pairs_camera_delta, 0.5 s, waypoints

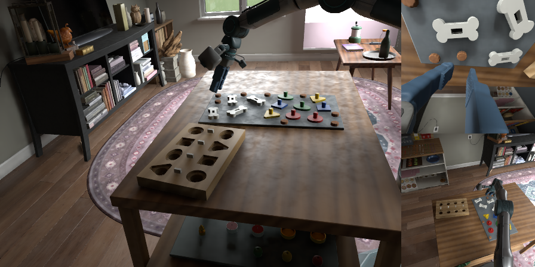R 55 -180 1278, -31 85 43, -38 30 -87, 31. Base. Camera 529, -8 -88 -47

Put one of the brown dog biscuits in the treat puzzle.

position x=+3 y=+45 z=+24 rotation rx=+0.2 ry=+0.3 rz=+0.5 | base forward=+0 left=+0 turn_left=+0.0
